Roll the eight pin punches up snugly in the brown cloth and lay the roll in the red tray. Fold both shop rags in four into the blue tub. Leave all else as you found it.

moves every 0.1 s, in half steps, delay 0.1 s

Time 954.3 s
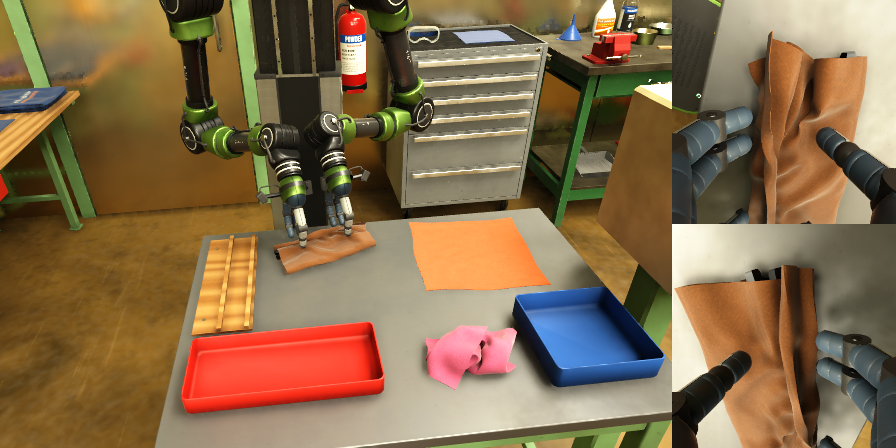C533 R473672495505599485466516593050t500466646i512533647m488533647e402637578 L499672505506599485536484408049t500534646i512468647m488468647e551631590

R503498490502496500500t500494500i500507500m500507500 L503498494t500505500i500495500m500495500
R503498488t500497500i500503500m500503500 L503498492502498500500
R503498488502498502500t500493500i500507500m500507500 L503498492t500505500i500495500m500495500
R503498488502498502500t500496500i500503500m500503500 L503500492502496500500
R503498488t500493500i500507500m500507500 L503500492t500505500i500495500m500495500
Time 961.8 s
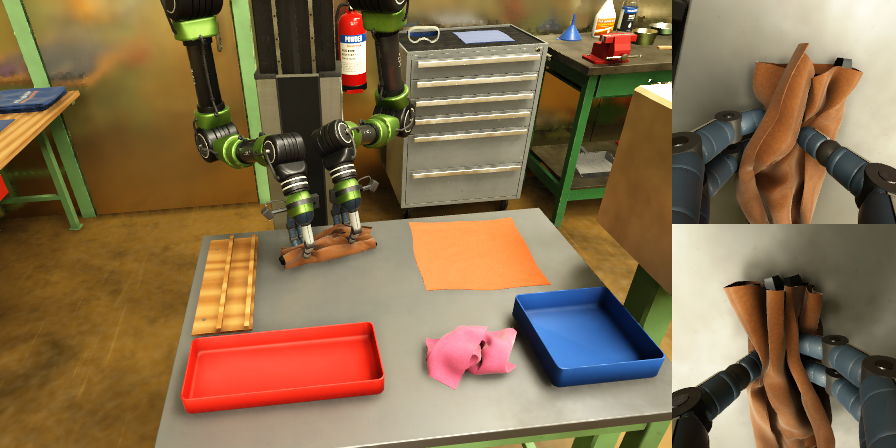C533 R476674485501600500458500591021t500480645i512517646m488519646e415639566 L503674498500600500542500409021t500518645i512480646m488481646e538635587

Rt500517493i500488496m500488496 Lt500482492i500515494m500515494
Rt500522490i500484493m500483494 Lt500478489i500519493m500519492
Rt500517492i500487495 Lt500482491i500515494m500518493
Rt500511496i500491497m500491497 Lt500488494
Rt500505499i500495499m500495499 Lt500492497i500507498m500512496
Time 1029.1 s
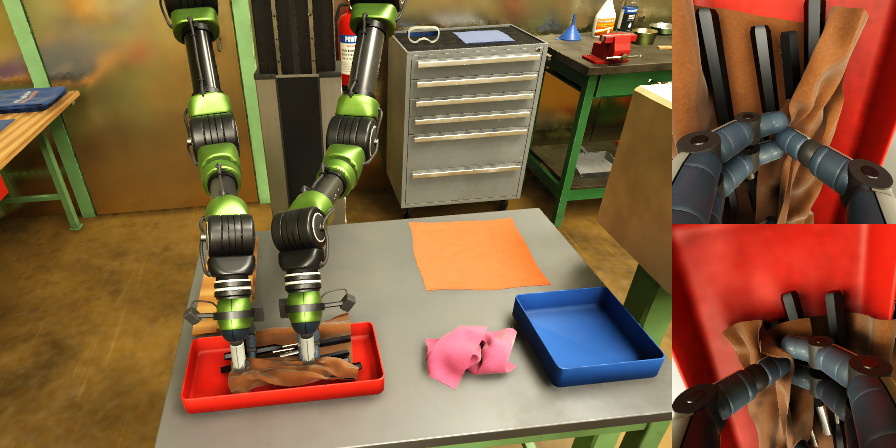C533 R455674398500600498492502600000t500496640i512506644m488506644e432609500 L484674400500600497508497400000t500503641i512494644m488494644e507614503

hold
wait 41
R500496500 L500496500
R500490498 L500490498
R499482494 L502482496
R501474492 L501474492i500513494
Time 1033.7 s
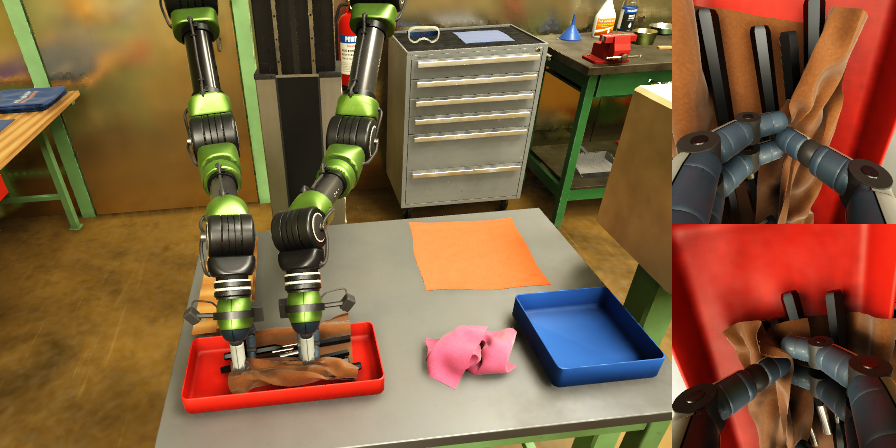C533 R455674398500600498492502600000t500496640i512506644m488506644e432609500 L484674400500600498508498400000t500503641i512494644m488494644e507614503

R501466490 L503468490m500511495
R501464490 L503464490
R501460490i500489495 L503462490t500488494
R501458488 L501458490m500511495
R501456488 L501456488
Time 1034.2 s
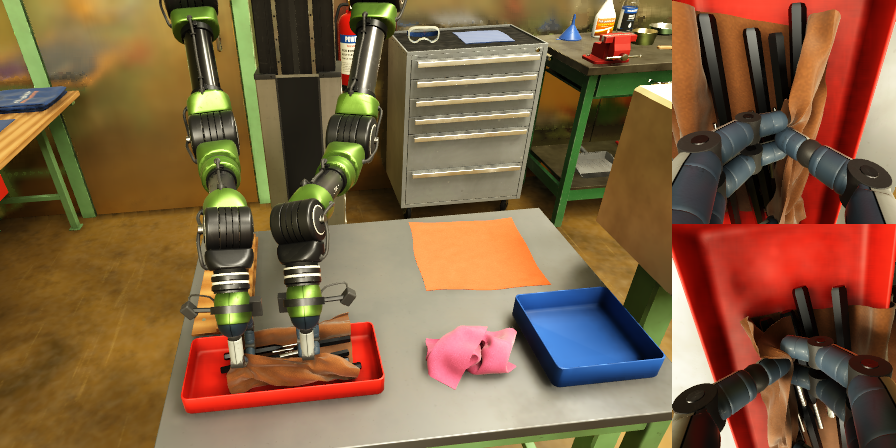C533 R456668395500600498492502600000t500496640i512506644m488506644e432607498 L484668398500600497508497400000t500502641i512494645m488496644e506612501

R501454488 L503454486i500514494
R501460490 L503460490
R501466492 L501468492
L502480498t500487493m500511494
L500488500i500514493
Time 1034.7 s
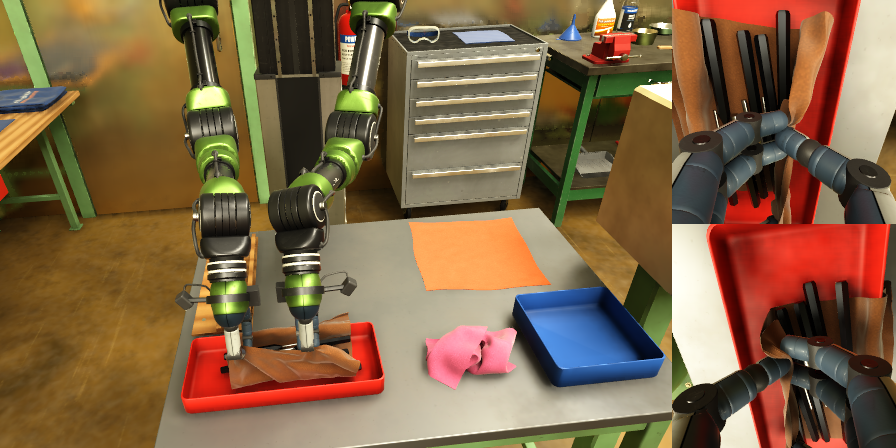C533 R456660392500600498492502600000t500496640i512506644m488506644e433603496 L485660395500600497508497400000t500502641i512494645m488497644e506609498

R498494502
hold
L500498502
hold
hold
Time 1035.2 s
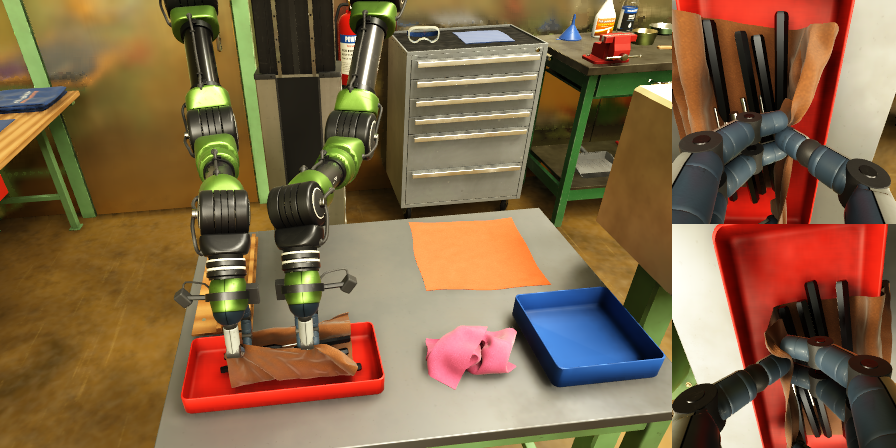C533 R456659392500600498492502600000t500496640i512506644m488506644e433603495 L485659395500600497508497400000t500502641i512494645m488497644e506609498

hold
hold
R500496502498500498500 L500498502498500498500
R500494500494500499500 L500496500494500499500
R500492496490500499500 L502492496490500499500
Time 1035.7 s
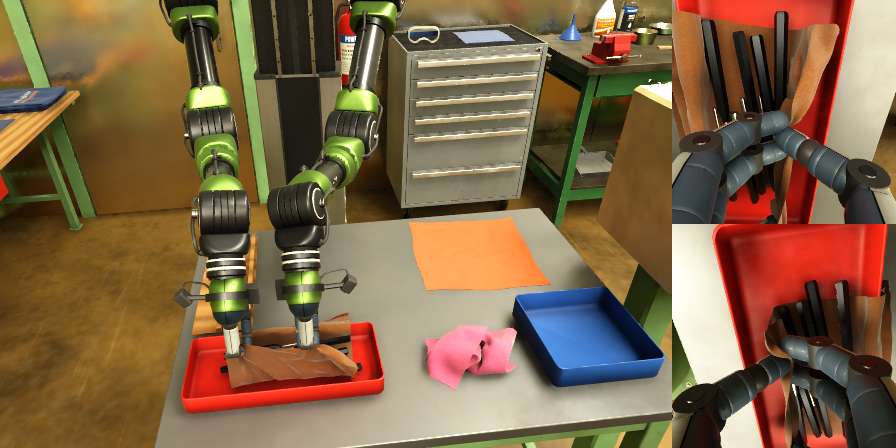C533 R456659392500600498492502600000t500496640i512506644m488506644e433603495 L485659395500600497508497400000t500502641i512494645m488497644e506609498

R501488490488500499500 L503488488488500499500
R502486482486500497500 L502484482486500497500
R502484476486500497500 L504486476486500497500
R502488474484500497500 L504488474486500497500
R502492472484500497500 L504494472484500497500
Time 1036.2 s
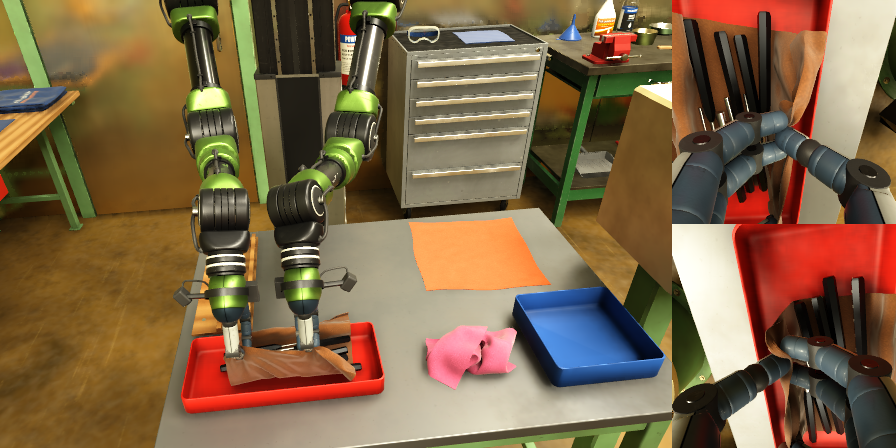C533 R457657389501599490492510599000t500496640i512506644m488506644e433605496 L485657392501599490508489401000t500502641i512494645m488497644e506610499

R504498472484500497500 L506500471484500497500
R503504470484500497500 L505506469484500497500
R503510468484500497500 L505510469484500499500
R503512468484500497500i500488495 L505514469484500499500
R503514470484500499500 L506516471484500499500
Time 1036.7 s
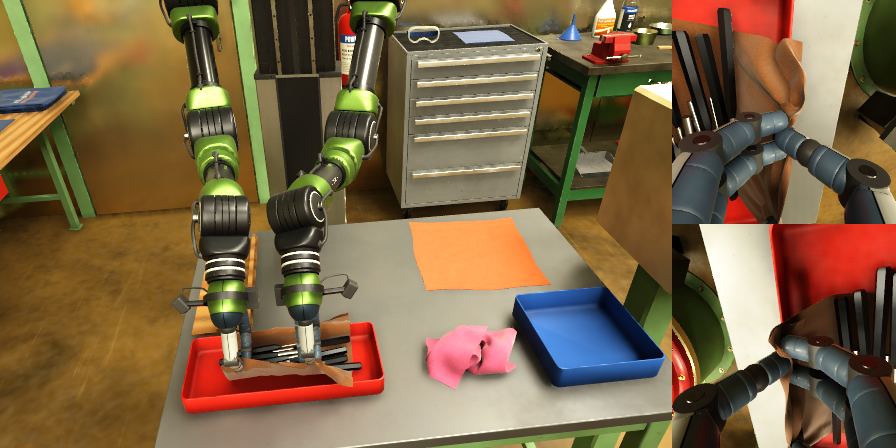C533 R458658382503598480492521598000t500496640i512506644m488506644e433603495 L486658385503598479507479402000t500502641i512494645m488497644e506609498

R502516474484500499500m500488495 L504518474484500497500
R502522480484500497500 L504522478484500497500
R502526482484500497500t500512494 L502526482484500497500
R503528484486500497500 L503528484484500497500
R501528484486500497500 L503530484486500497500
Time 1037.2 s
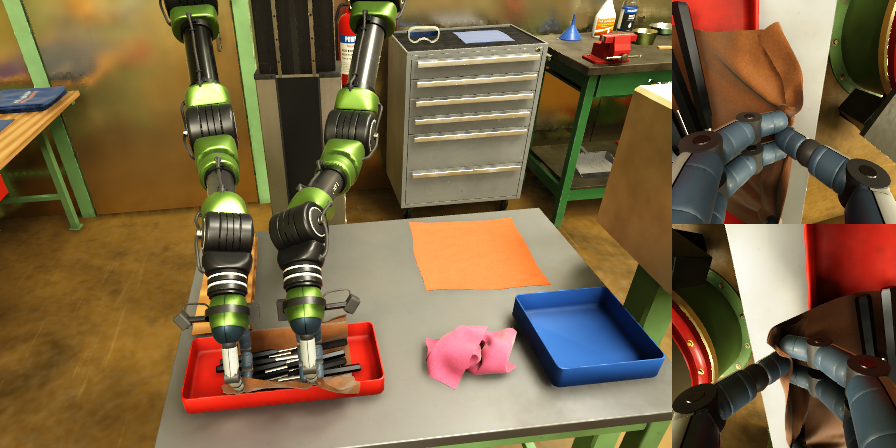C533 R458662376504595469493531595000t500496641i512506644m488506644e433601494 L487662379504595469507469405000t500502641i512494645m488497644e506608497

R501526488484500497500t500513494i500488494m500488494 L503528486486500497500
R499522492484500497500 L503522490484500497500
R500516496484500499500m500487494 L501516494484500499500
R500508500490500499500i500487494
Rt500513493
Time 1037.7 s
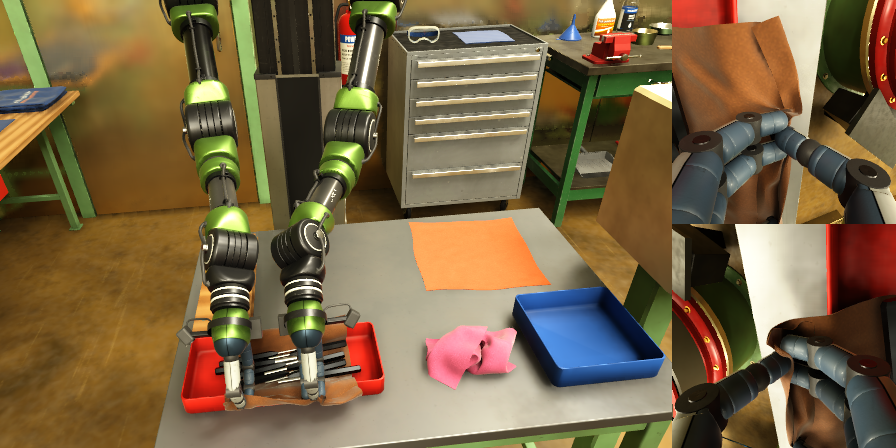C533 R459667373505591460493540591000t500497641i512506645m488506645e434599492 L487667376505591460507459409000t500502641i512494645m488497644e506608497

hold
Lm500511495
hold
hold
hold
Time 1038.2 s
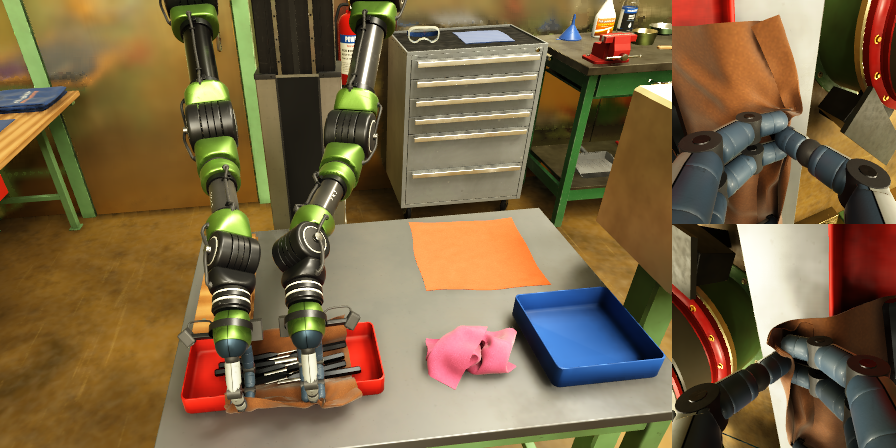C533 R459668373506591458494542590000t500497641i512506645m488506645e434599492 L487668375505590457507457410000t500502641i512494645m488497644e506608498

hold
Rt500511495i500488495m500488495 Lt500489494i500513494m500510495
R498494502t500502499i500496498m500496498 L500496502t500498499i500505498m500502499
Rt500490503i500506501m500506501 L502494500t500510503i500495501m500492502
R498490500t500488504i500508501m500508501 L502490500t500512504i500493501m500490502
R496484502t500484504i500512502m500512502 L502482502t500514504i500489502m500488502
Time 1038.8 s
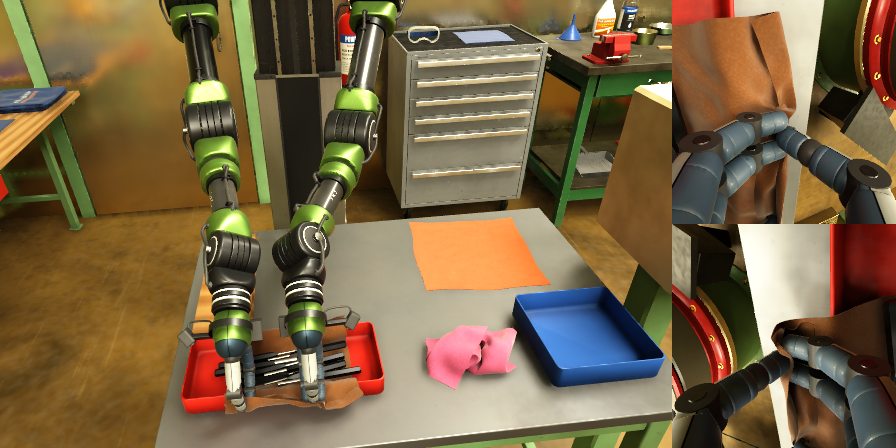C533 R459668372506591458494542590000t500494642i512508645m488507645e434599492 L487668375505590457507457410000t500504642i512494645m488495645e506608498

R496474504t500492502i500507501m500507501 L502474504t500507502i500494501m500493501
R493466507t500495500i500505500m500505500 L505468508t500505500i500494500m500494500
R491464511t500501500i500501500m500501500 L509464509t500501500i500498500m500499500
R483464516498502498500t500501500i500499500m500499500 L515466515498500498500
R474470524496502498500t500503500i500497500m500497500 L524468522496500498500t500498500i500502500m500502500
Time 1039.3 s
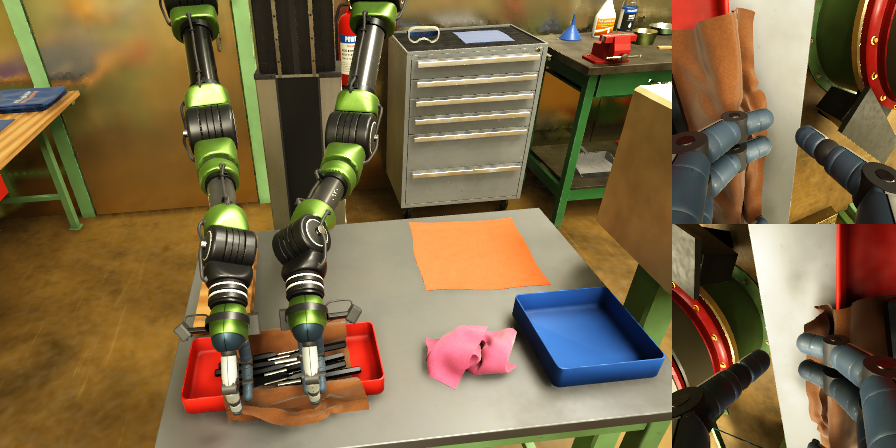C533 R458664372506590458494543590020t500481645i512518646m488518646e433602494 L488663375505590457507457410017t500518645i512483646m488483646e506610499

R463474535494504497500t500505498i500496499m500496499 L535474535494500499500t500495498i500504499m500504499
R452476546492504497500t500503500i500497500m500497500 L544474546492500499500t500497500i500503500m500503500
R443478557492504497500t500503499i500498499m500498499 L553478556492500499500t500496499i500503499m500503499
R439480564492504497500t500509497i500493498m500493498 L557480559492500499500t500491497i500507498m500507498
R442484567494504497500t500499500i500500501m500501500 L555484559494500499500t500500501i500501500m500501500
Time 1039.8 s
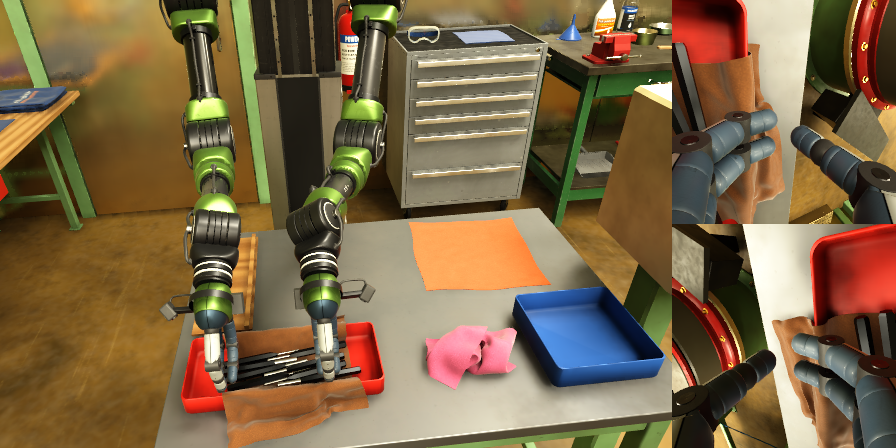C533 R451659379506589454497546589011t500486645i512514646m488514646e428614505 L495658382506588454506453412010t500513645i512487646m488487646e511619508

R445490565494504499500t500504498i500497499m500497499 L549490556494500499500t500496499i500504499m500504499
R451498562494502499500t500498502i500500501m500500501 L543496552494500499500t500502502i500500501m500500501
R455506562492502499500t500500501i500499500 L538504549492500499500t500498499i500501500m500501500
R459512562492500499500t500506498i500494498m500495499 L532512545492500499500t500492496i500506498m500506498
R465516561492500499500t500502501i500497501m500497501 L528518542492500499500t500498501i500503501m500502501
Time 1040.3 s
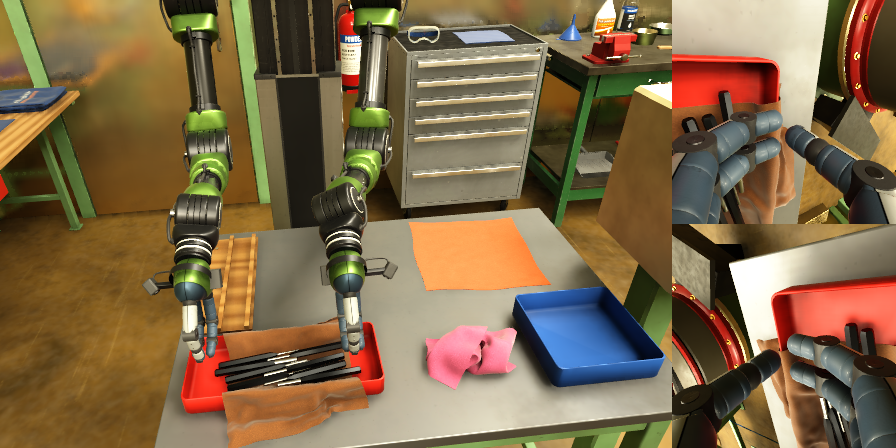C533 R440657391507586450499551586006t500488644i512511646m488511646e422626519 L504657392507586450506449414002t500510644i512490646m488491645e516627521

R470516553492500499500t500501502i500498501m500497501 L523518534492500499500m500501502
R478514542492500499500t500500502i500498501m500498501 L516514527492500499500t500501503i500501502m500501502
R486510525t500503500i500496500m500496500 L510508517t500500501i500501500m500501500
Rt500505498i500496499m500496499 Lt500492496i500507497m500507497
Rt500512494i500492496m500491496 Lt500485492i500513494m500513494
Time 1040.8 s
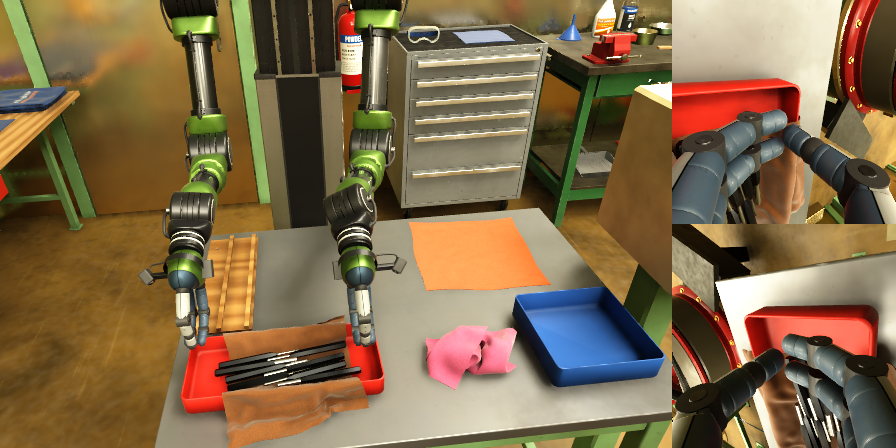C533 R434660400508583445500555583000t500492645i512506646m488507646e419632531 L509660398507583445505445417000t500507645i512494647m488494647e518632529

Rt500518490i500486493m500486493 Lt500480488i500517492m500517492
Lt500487493i500511495m500511495
Rt500508496i500492497m500492497 Lt500494498i500505498m500505498
Rt500502499i500498499m500498499 L500498502t500498500i500503499m500503499
Rt500497502i500502501m500502501 Lt500485497i500496504m500501503
Lt500471494i500497507m500497507
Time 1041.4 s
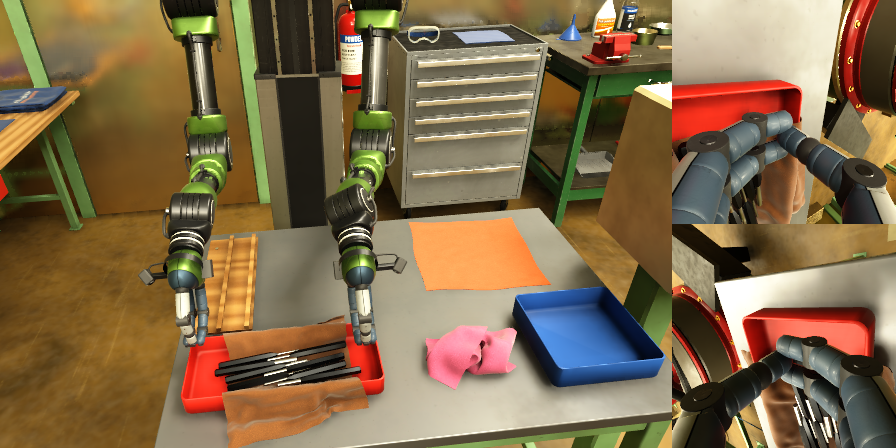C533 R434660401508583445500555583000t500497643i512504645m488504645e419632532 L509660399507583445505444417000t500503644i512497646m488497646e518632530

Lt500461486i500491509m500495507
Lt500467486i500494506m500498505
Rm500499500 Lt500476486i500504501m500503502
Ri500499500 Lm500507500
Rt500501500 Lt500489492i500508499m500508499
